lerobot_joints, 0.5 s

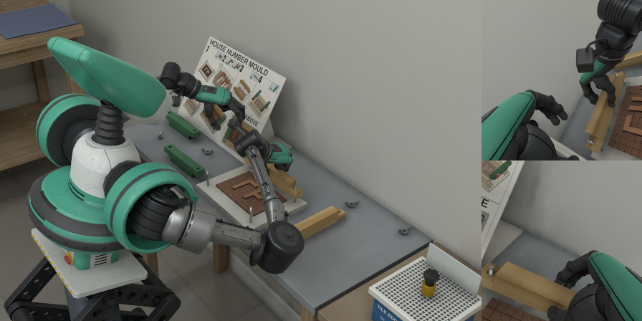R joints 72 32 -64 112 30 -79 75, 565 -5 73, 15 25 -96, 99 -4 15, 23, tips 15 26 124, 24 64 126, 6 64 125, -10 43 56, -22 42 51. L joints 47 43 -16 132 57 -80 9, 500 129 188, 33 -13 -94, -71 62 -33, 52, tips 15 -13 125, 24 -80 126, 7 -80 125, -10 -40 66, -21 -39 60. Torso joints 182. Base. Camera -400 -1174 1089, 49 68 -55, 81 -59 0
{"right_j1.pos": 71.6, "right_j2.pos": 32.0, "right_j3.pos": -63.6, "right_j4.pos": 111.9, "right_j5.pos": 30.0, "right_j6.pos": -79.4, "right_j7.pos": 74.9, "right_grip.pos": 24, "right_thumb_x.pos": 15.3, "right_thumb_y.pos": 26.4, "right_thumb_z.pos": 124.1, "right_index_x.pos": 23.8, "right_index_y.pos": 64.2, "right_index_z.pos": 125.6, "right_middle_x.pos": 6.5, "right_middle_y.pos": 64.3, "right_middle_z.pos": 125.1, "right_ring_x.pos": -10.1, "right_ring_y.pos": 42.6, "right_ring_z.pos": 55.8, "right_little_x.pos": -22.0, "right_little_y.pos": 42.1, "right_little_z.pos": 50.7, "left_j1.pos": 47.4, "left_j2.pos": 43.5, "left_j3.pos": -15.6, "left_j4.pos": 131.5, "left_j5.pos": 57.3, "left_j6.pos": -80.3, "left_j7.pos": 8.5, "left_grip.pos": 54, "left_thumb_x.pos": 15.1, "left_thumb_y.pos": -13.4, "left_thumb_z.pos": 124.6, "left_index_x.pos": 24.1, "left_index_y.pos": -80.1, "left_index_z.pos": 125.6, "left_middle_x.pos": 6.8, "left_middle_y.pos": -80.2, "left_middle_z.pos": 125.3, "left_ring_x.pos": -9.8, "left_ring_y.pos": -39.8, "left_ring_z.pos": 65.9, "left_little_x.pos": -21.5, "left_little_y.pos": -38.9, "left_little_z.pos": 59.5, "t1.pos": 182.1, "forward.pos": 0.0, "left.pos": 0.0, "turn_left.pos": 0.0}

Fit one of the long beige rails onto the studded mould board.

{"right_j1.pos": 69.1, "right_j2.pos": 32.3, "right_j3.pos": -64.8, "right_j4.pos": 111.0, "right_j5.pos": 27.3, "right_j6.pos": -76.7, "right_j7.pos": 75.5, "right_grip.pos": 9, "right_thumb_x.pos": 17.9, "right_thumb_y.pos": 50.0, "right_thumb_z.pos": 116.3, "right_index_x.pos": 21.7, "right_index_y.pos": 52.4, "right_index_z.pos": 121.7, "right_middle_x.pos": 5.3, "right_middle_y.pos": 53.7, "right_middle_z.pos": 121.0, "right_ring_x.pos": -10.2, "right_ring_y.pos": 42.8, "right_ring_z.pos": 55.7, "right_little_x.pos": -21.5, "right_little_y.pos": 41.7, "right_little_z.pos": 50.9, "left_j1.pos": 47.4, "left_j2.pos": 43.5, "left_j3.pos": -15.6, "left_j4.pos": 131.5, "left_j5.pos": 57.3, "left_j6.pos": -80.3, "left_j7.pos": 8.5, "left_grip.pos": 54, "left_thumb_x.pos": 15.0, "left_thumb_y.pos": -13.2, "left_thumb_z.pos": 124.6, "left_index_x.pos": 24.1, "left_index_y.pos": -80.3, "left_index_z.pos": 125.6, "left_middle_x.pos": 6.8, "left_middle_y.pos": -80.2, "left_middle_z.pos": 125.3, "left_ring_x.pos": -9.8, "left_ring_y.pos": -39.8, "left_ring_z.pos": 65.8, "left_little_x.pos": -21.1, "left_little_y.pos": -39.4, "left_little_z.pos": 59.2, "t1.pos": 182.2, "forward.pos": 0.1, "left.pos": 0.0, "turn_left.pos": 0.0}
